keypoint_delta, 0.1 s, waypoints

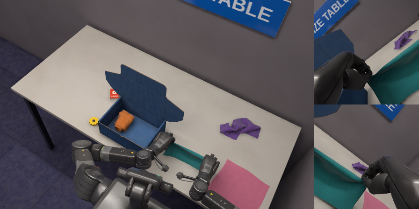R 307 1390 679, 26 81 53, 35 -59 73, 0, tips 16 52 119, 21 57 125, 4 55 124, -12 52 122, -28 54 109. L 128 1391 784, 36 81 47, -50 59 -64, 0, tips 16 -52 119, 23 -54 125, 4 -54 124, -12 -52 122, -28 -54 109. Base. Camera 2297, 3 81 59, 100 -4 0

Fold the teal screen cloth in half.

R500499500498504496501498503t503515491i499483493m500495498r500501500l500501500 L501499501498501498498502498t503485492i496515494m501506497r500500500l501502500 B500499500
